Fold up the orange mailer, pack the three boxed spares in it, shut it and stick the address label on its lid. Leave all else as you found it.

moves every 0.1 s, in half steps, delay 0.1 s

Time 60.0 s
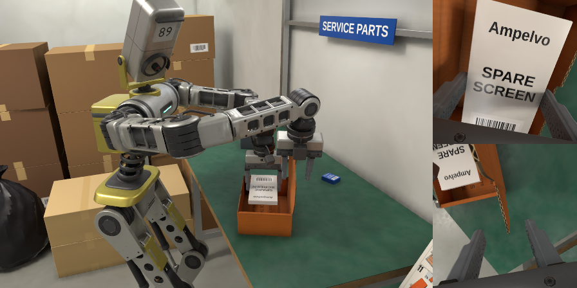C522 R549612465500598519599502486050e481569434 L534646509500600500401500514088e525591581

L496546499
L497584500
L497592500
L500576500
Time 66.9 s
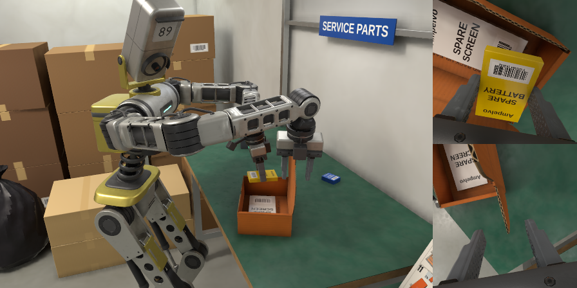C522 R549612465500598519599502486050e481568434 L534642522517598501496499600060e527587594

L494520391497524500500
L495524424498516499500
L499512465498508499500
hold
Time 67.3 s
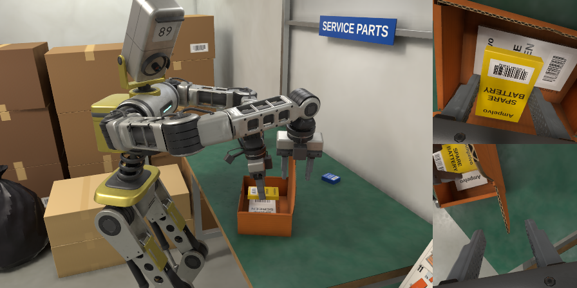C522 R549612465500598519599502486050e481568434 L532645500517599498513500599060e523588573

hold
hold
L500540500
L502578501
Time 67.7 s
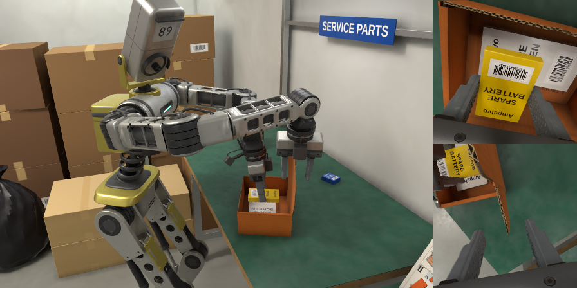C522 R549612465500598519599502486050e481568434 L532645499517598497515500599060e523588573

L500582503
L500560503
L499536502
L500518500501500498512
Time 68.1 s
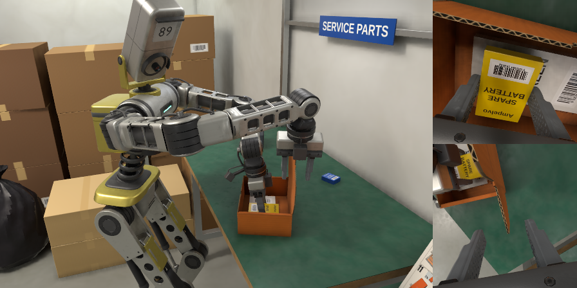C522 R549612465500598519599502486050e481568434 L532660499517599497514500599060e522596572

L500506500
L500502500
hold
L500494500
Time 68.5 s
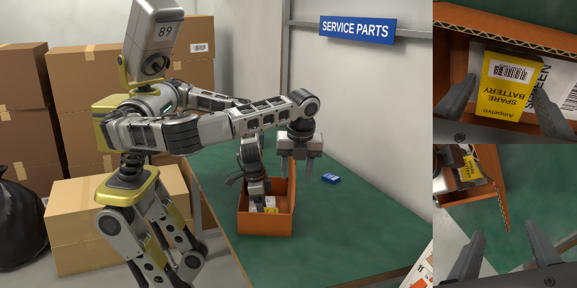C522 R549612465500598519599502486050e481568434 L532663499518598498514500599072e521597572

L500460500
L500424500
L500404500
L501410508499496502500
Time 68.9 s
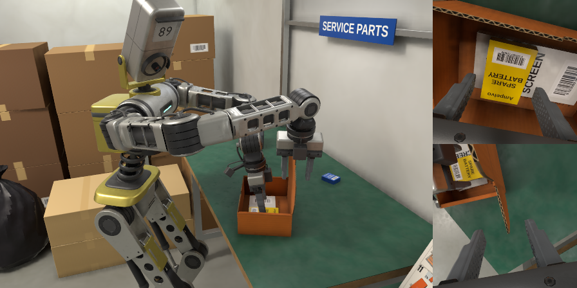C522 R549612465500598519599502486050e481568434 L532652499518598498514500599072e522592572

L505444552493480505500
L508480597486464509500
L509500623482454511500
L510504626482452511500
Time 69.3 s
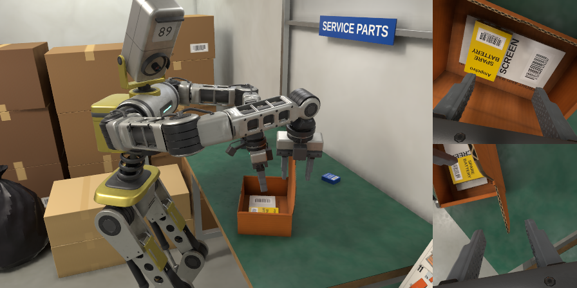C522 R549612465500598519599503486050e481568434 L533642513514599494497507600072e526587585

L508502624482454511500
L508502624484454512503
L511502624484452512500
L512502622482452511500
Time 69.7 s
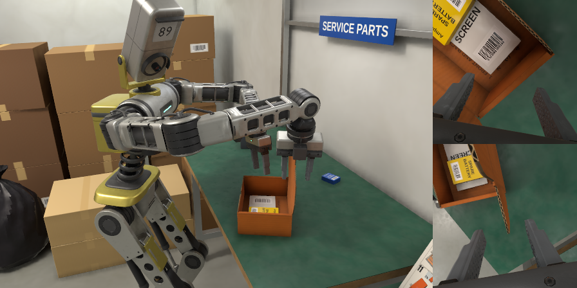C522 R549612465500598519599502486050e481568434 L535642539510598485462518591075e524590616

L523500619482448511500
L538500611481442513500
L568500583477436514500
L596500555474432514500
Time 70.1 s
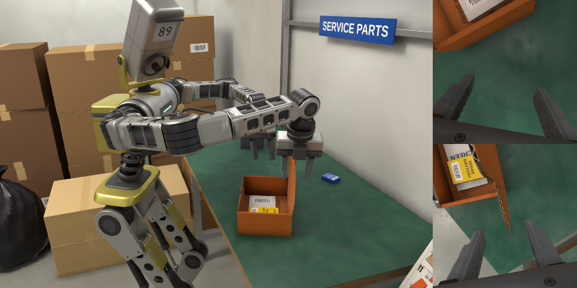C522 R549612465500598519599502486050e481568434 L542642563510596474428525565075e510591642

L615500529473430516500
L623500515473428516500
L627500507474428514500
L625504506474428514500
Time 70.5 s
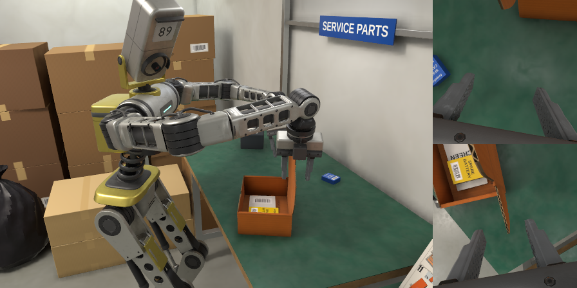C522 R549612465500598519599502486050e481568434 L566642569516591462404523515075e508593644

L617516507474428514500e528512458
L608528504474428514500e528514456
L600540505474428514500
L587548504475434513500
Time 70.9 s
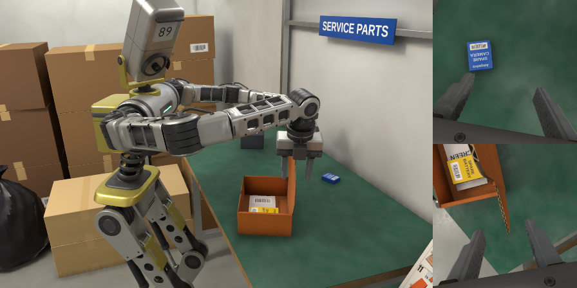C522 R549612465500598519599502486050e481568434 L590646571527586456409509460075e514596635

L552534501485458508500
L518514497496484502500
hold
hold
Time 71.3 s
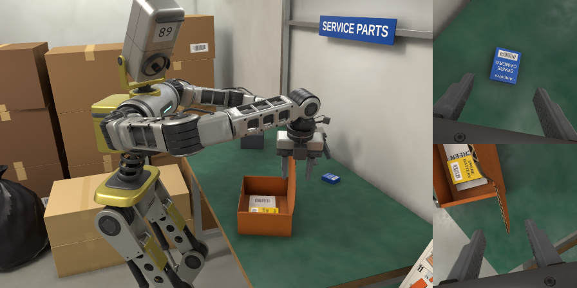C522 R549612465500598519599502486050e481568434 L600652572534583456422500438075e517600628

hold
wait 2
L500498497
hold
hold
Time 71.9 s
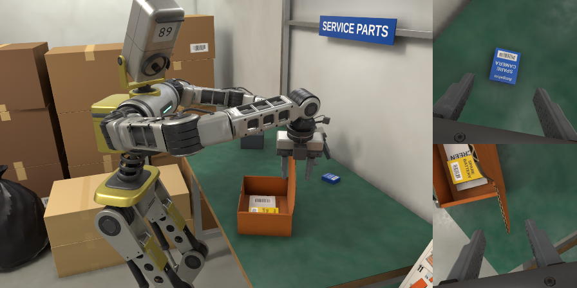C522 R549612465500598519599502486050e481568434 L600651571535583456422500438075e517600628

hold
L520540477
L535574457498500499494
L528574458
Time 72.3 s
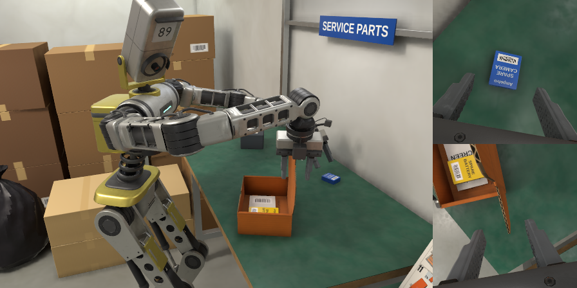C522 R549612465500598519599502486050e481568434 L602657568534583456421500438075e518601626

L517544478500500500488
L508524491
L503516497500500500477
L500510500
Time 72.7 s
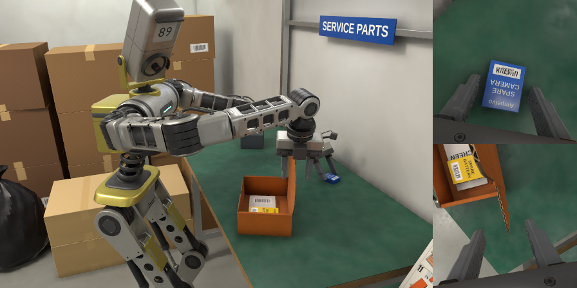C522 R549612465500598519599502486050e481568434 L606665564534583456421500438047e521606614

hold
hold
L497496500
L486456501500496500500
L469408502500492500500
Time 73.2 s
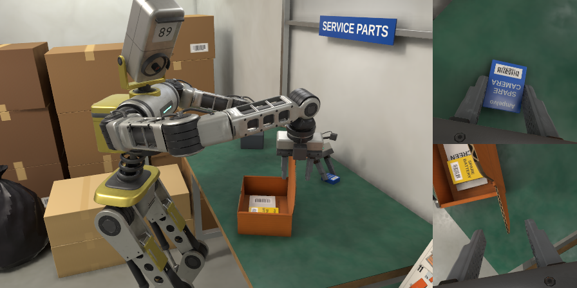C522 R549612465500598519599503486050e481568434 L605665564535583456422500438043e520606614

L447388506500490500500
L431400506500488500500
L408436507500484503500
L389468509500480503500
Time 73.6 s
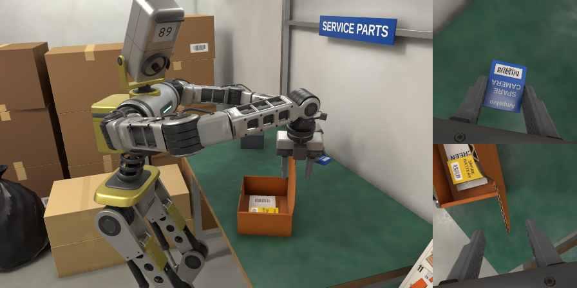C522 R549612465500598519599503486050e481568434 L593643565539582459427501431043e516597630

L379490511500478500500
L376498511500476500500
L374502510500476503500
L374502507500476503500
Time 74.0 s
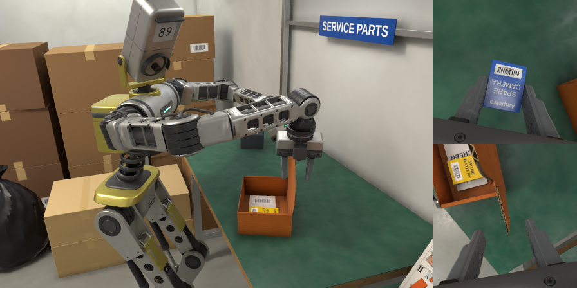C522 R549612465500598519599503486050e481568434 L568641567545582466440501420043e506594646

L378502497499476502500
L384502481500474500500e501506496
L406502447502472501500
L432500411502472501500
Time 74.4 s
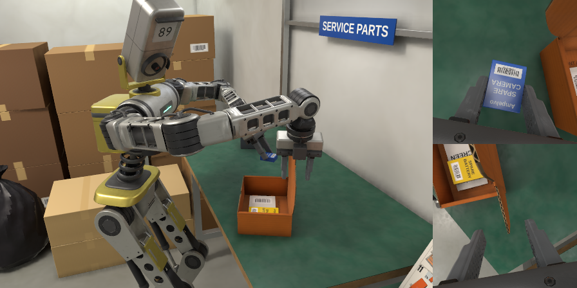C522 R549612465500598519599502486050e481568434 L543641565551582475455500411043e501594651

L459502389500474503500
L479500381500476500500
L488500378500478500500e560522340
L489502379500480500500e545492345
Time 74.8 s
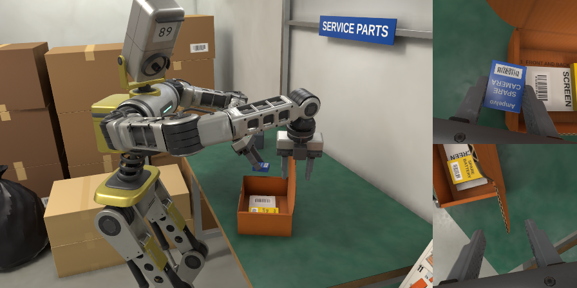C522 R549612465500598519599502486050e481568434 L535641541554583485473500404043e518603624

L490512390500482500500e529476363
L491522410498486499500e514478393
L495518448497492500500e503492442
hold
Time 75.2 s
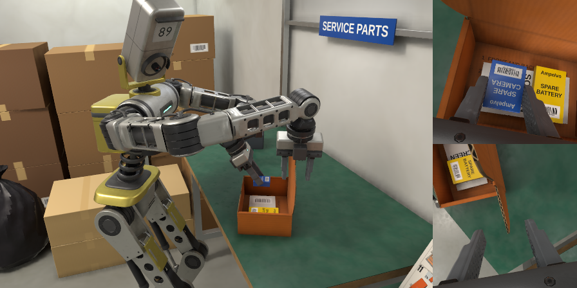C522 R549612465500598519599503486050e481568434 L533644520556583492485500401043e525600595

hold
hold
hold
hold
hold
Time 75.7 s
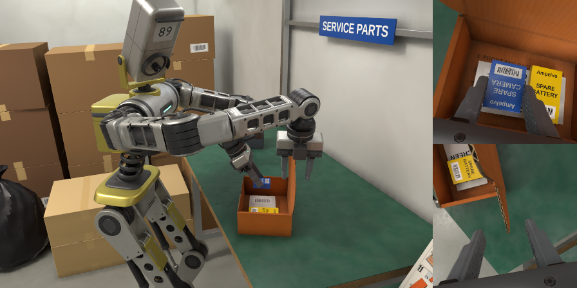C522 R549612465500598519599502486050e481568434 L533644520555583491485499401043e525600593

L499502502
hold
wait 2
L501540498501500498500
L501576498
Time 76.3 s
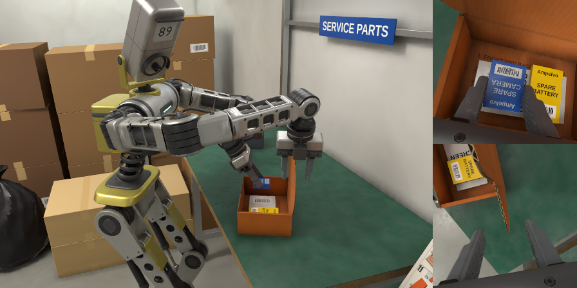C522 R549612465500598519599502486050e481568434 L533645520555583491485499401043e525600593

L500578500
L500556500500500500500
L500536500
L501518498500500500514
